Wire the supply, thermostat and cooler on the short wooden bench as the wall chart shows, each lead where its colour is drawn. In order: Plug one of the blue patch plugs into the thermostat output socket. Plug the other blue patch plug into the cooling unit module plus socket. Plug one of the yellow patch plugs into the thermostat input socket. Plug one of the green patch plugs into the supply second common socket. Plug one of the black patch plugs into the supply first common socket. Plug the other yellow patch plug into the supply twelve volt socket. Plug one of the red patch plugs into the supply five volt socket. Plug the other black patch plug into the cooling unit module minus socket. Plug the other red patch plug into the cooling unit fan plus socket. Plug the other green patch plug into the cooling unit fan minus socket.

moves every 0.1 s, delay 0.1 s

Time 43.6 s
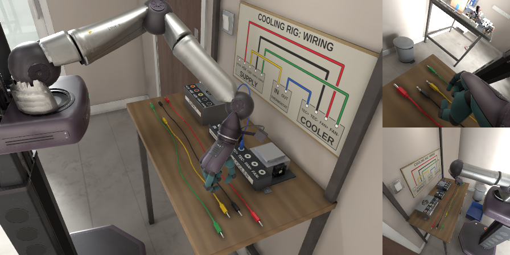C535 R520656392521597489422510438012t517528607i517566608m507543574r490540566l478539560e471561470

R495509491487489499500e483535526
R497506494492493499500
R498504496
R498502497498499500500
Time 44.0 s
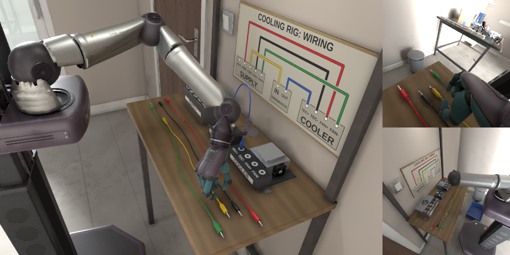C535 R519658389524595478430501428012t517528607i517566608m507543574r490540566l478539560e467570477

hold
hold
hold
R501508492501502500500
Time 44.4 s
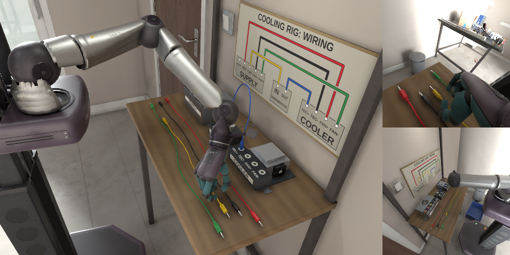C535 R518659388524594477430500428012t517528607i517566608m507543574r490540566l478539560e467571477

R503517486501504500500
R504522483
R503521487
R501515493
